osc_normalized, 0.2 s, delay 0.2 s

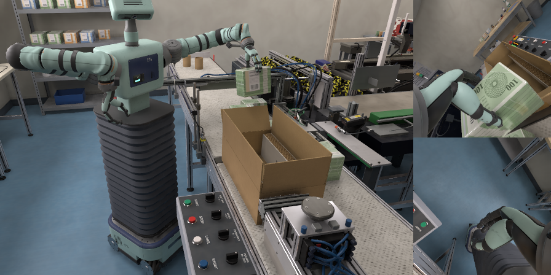R 338 -344 335, 37 53 -76, -44 -63 -65, 24, tips 12 21 104, 18 58 105, 3 58 105. L 525 274 414, 22 -7 -97, -84 49 -22, 77, tips 12 8 103, 17 -81 105, 3 -82 105. Base. Camera 1199 -979 780, -54 71 -46, 80 60 0

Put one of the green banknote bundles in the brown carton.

[0.012, -0.013, -0.007, 0.000, 0.000, 0.000, 0.40, 0.000, 0.000, 0.000, 0.000, 0.000, 0.000, 0.000, 0.000, 0.000, 0.012, -0.013, -0.002, 0.000, 0.000, 0.000, -0.55, 0.000, 0.000, 0.000, 0.000, 0.000, 0.000, 0.000, 0.000, 0.000, 0.197, -0.158, -0.031]
